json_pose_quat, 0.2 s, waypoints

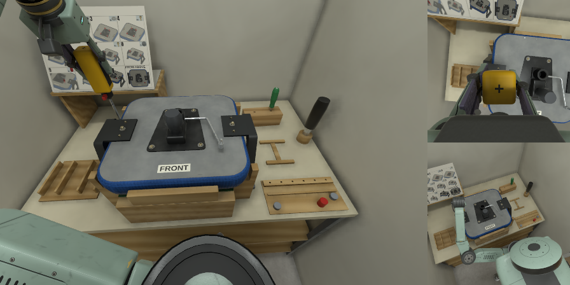R 700 266 1134, 41 3 -91, 9 -100 1, 41. Base. Head -4 47. Camera 236 -5 1329, 68 -5 -73, -7 -100 0
{"arm": {"position": [0.700, 0.266, 1.134], "rotation": [0.005, -0.977, -0.043, -0.210], "gripper": 0.041}, "base": [0.000, 0.000, 0.000], "head": [-0.069, 0.820]}

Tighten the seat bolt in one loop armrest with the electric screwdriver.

{"arm": {"position": [0.697, 0.271, 1.135], "rotation": [0.008, -0.977, -0.045, -0.210], "gripper": 0.032}}
